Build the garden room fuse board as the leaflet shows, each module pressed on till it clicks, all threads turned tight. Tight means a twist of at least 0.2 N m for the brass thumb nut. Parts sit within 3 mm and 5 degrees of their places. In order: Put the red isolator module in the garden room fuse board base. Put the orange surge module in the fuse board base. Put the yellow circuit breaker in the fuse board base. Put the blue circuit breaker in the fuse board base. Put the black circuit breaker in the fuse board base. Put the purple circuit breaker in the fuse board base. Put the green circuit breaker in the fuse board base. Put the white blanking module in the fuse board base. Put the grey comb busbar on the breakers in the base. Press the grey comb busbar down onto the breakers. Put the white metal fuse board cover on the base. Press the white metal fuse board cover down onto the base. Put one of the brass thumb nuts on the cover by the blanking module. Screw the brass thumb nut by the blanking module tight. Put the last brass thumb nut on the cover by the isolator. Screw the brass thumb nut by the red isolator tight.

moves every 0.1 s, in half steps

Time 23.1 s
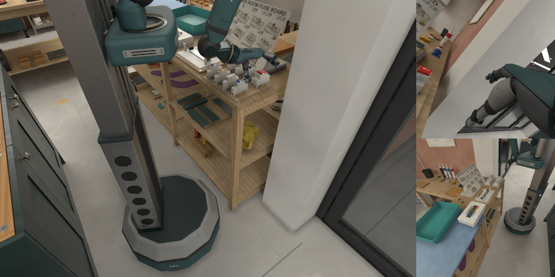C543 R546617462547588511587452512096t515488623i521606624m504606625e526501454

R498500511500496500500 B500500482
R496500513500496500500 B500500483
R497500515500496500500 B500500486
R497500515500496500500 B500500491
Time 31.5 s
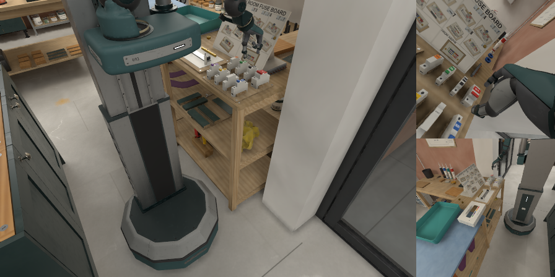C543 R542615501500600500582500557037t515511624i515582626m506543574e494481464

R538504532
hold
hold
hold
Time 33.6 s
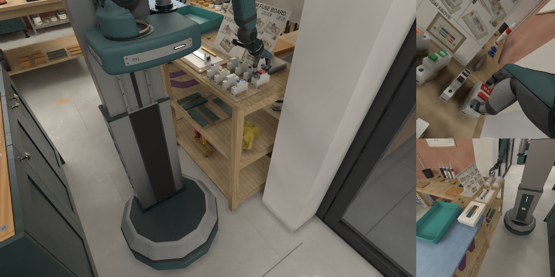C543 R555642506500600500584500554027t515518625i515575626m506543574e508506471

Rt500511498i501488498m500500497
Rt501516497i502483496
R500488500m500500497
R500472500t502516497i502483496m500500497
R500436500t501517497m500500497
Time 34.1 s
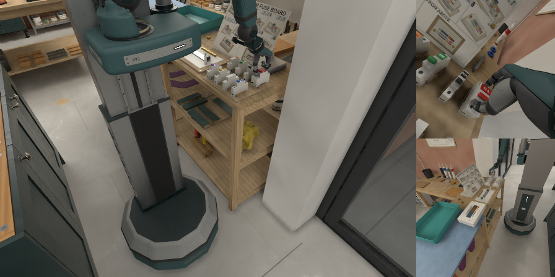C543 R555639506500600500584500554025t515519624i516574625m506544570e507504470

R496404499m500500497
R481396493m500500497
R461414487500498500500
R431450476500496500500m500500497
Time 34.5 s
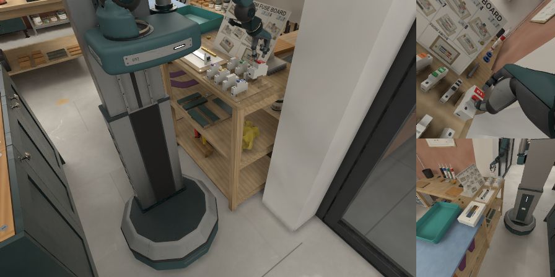C543 R550619504500600500583499555009t516530623i517562623m506544566e499488466

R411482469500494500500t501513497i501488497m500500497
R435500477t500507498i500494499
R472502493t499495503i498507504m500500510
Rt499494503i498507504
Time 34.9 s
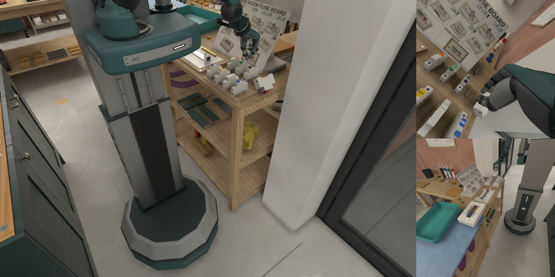C543 R539619500501600500582499557000t516537621i517557622m506543565e495482465

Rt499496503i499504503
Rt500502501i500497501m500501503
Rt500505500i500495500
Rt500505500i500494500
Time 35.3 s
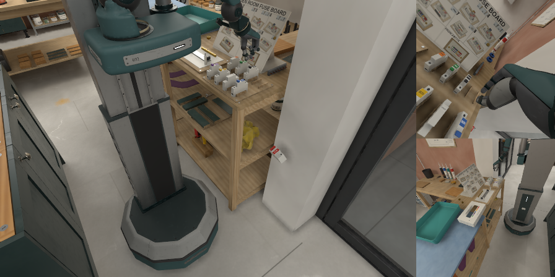C543 R539619500500600500582500557002t515535624i516559626m506544574e495482465

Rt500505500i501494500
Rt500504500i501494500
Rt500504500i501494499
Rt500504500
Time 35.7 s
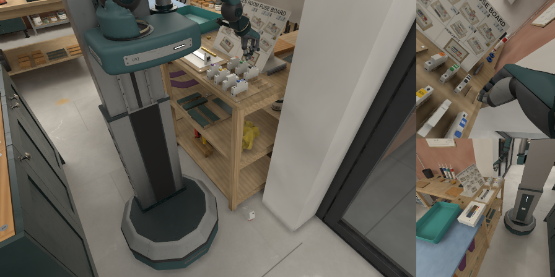C543 R539619500500600500582500557000t515539624i517553626m506544574e495482465

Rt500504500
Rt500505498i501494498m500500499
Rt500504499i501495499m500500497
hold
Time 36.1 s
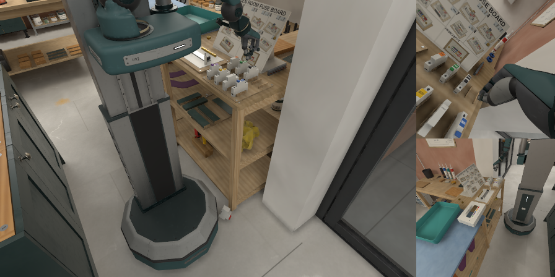C543 R539619500500600500582500557000t515540624i517552626m506544573e495482465

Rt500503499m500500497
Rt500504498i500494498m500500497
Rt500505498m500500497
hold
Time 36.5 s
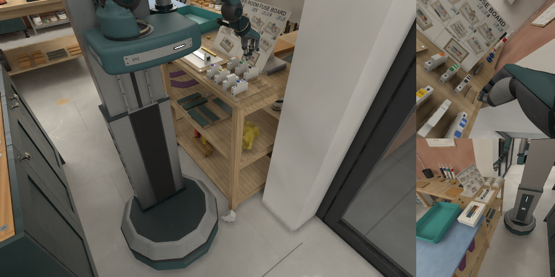C543 R539619500500600500582500557000t515540624i517551625m506544570e495482465

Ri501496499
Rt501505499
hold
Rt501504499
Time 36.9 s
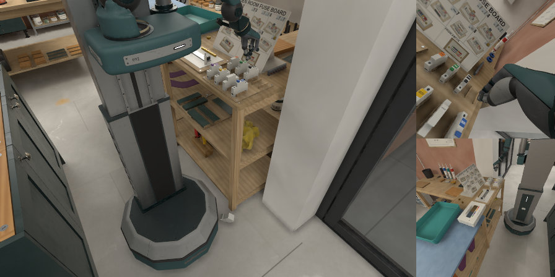C543 R539619500500600500582500557000t515540625i517551625m506544569e495482465

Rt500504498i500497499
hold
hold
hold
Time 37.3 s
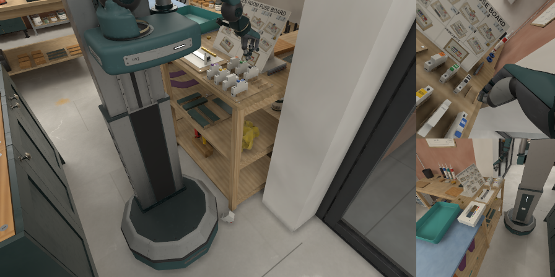C543 R539619500500600500582500557000t515539624i517550625m506544569e495482465

Ri501498499
Rt500504499
R504500487500502500500t500503499i501500500
R516500452500512500500t500493500i499511502m500500501
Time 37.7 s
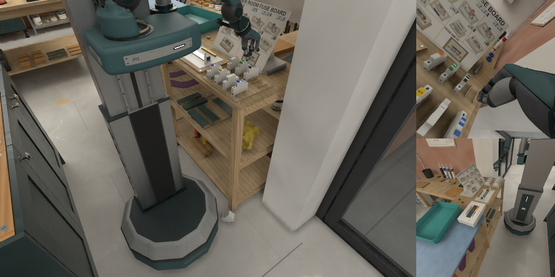C543 R540619499500600500583500556000t515538624i518549625m506544569e495482465

R528500418500520500500t500479501i498525503m500500504
R533498401500526500500t500473500i498533501m500500506
R534500398500526500500t500477500
R534500398500526500500t500487499i499519497m500500502
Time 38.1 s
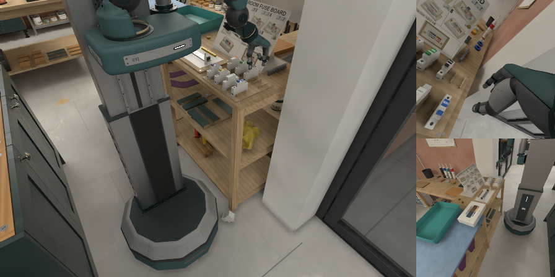C543 R546619479500600501591500540034t515513625i516580627m506544574e499481456

R534500396500526500500i499507498
R536500396500526500500
R538500396500526500500
R536500396498526500500t500501500i500499500
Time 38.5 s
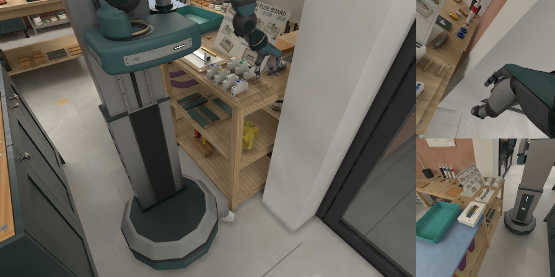C543 R552619462500600501597500525040t515509624i515584626m506544574e503481445

R536500394498526500500
R534500394500526500500
R530500405500522500500
R518500442
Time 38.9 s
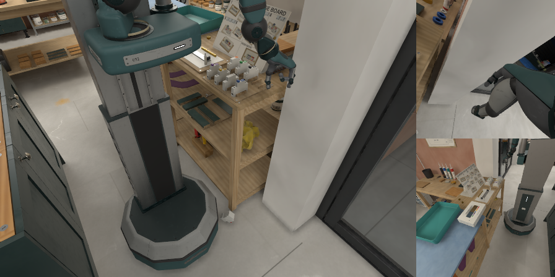C543 R559619442500600501600500507038t515511624i515583626m506544574e506482433

R506500477498504498500
hold
R499500496500500500500
hold
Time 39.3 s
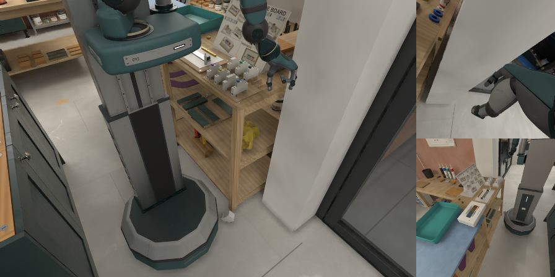C543 R560619439500600501600500505038t515511624i515583626m506544574e506482432

hold
R503498461500510500500
R504498420500520500500
R503500396500524500500
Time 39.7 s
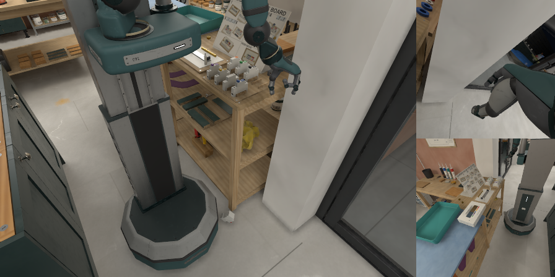C543 R560619432500600501600500499038t515511624i515583626m506544574e506482428

R503500394500524500500
R505500395498524500500
R505498395498524500500
R505498393498522500500
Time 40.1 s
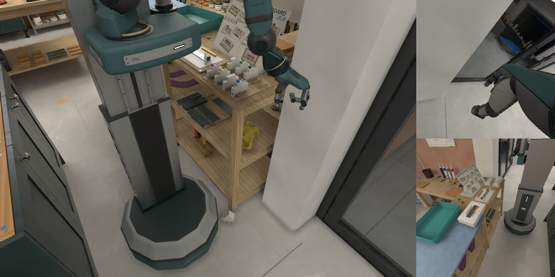C543 R561619408500600501598500480038t515511624i515583626m506544574e505482417

R503498392498522498500
R503500394498522498500
R503500394500522500500
R503500394500522500500
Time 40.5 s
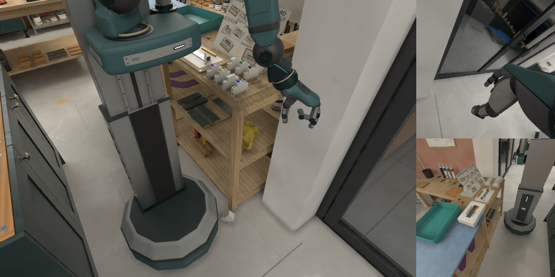C543 R562619387500600501594500465038t515511624i515583626m506544574e504484406

R502500400498518500500
R500498433498512500500
hold
hold
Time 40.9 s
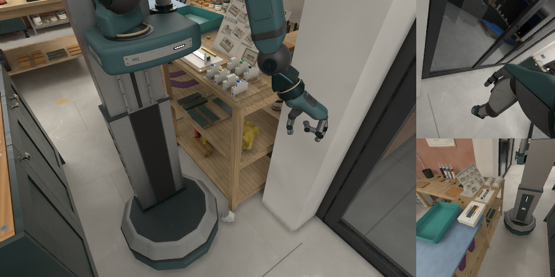C543 R563618376500600500591500458038t515511624i515583626m506544574e503485400

hold
hold
B494500500
B485500500
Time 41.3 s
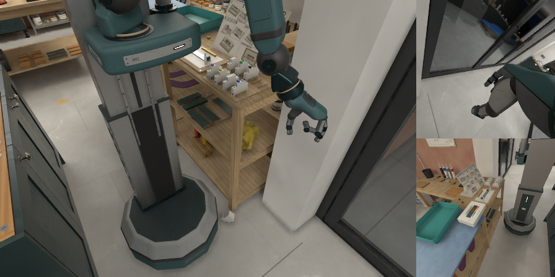C543 R562619377500600500591500458038t515511624i515583626m506544574e502485400

B473500500
B462500500
B451500500
B444500501
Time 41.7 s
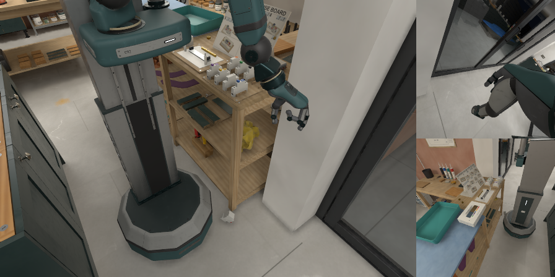C543 R553619391500600500591500458038t515511624i515583626m506544574e494485412

B438500501
B433500501
B429500500
B429500500
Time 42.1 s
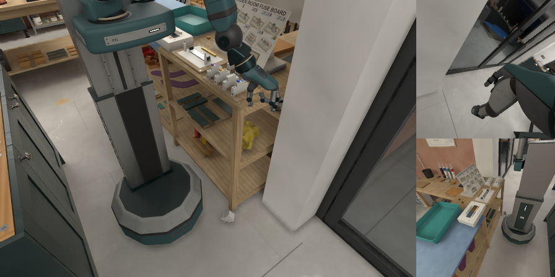C543 R537618414500600500591500458038t515511624i515583626m506544574e479485435

R500500500 B431500500
R502502498500500500500 B435500501
B440500501
B448500500
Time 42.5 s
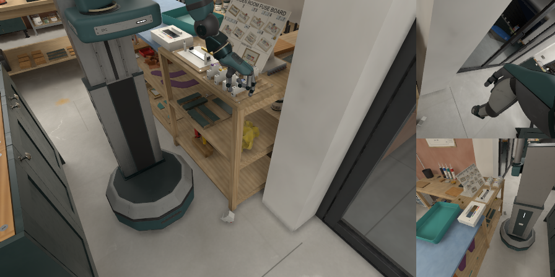C543 R524619434500600500591500458038t515511624i515583626m506544574e464485457

B456500500
B467500500
B477500500
B489500500
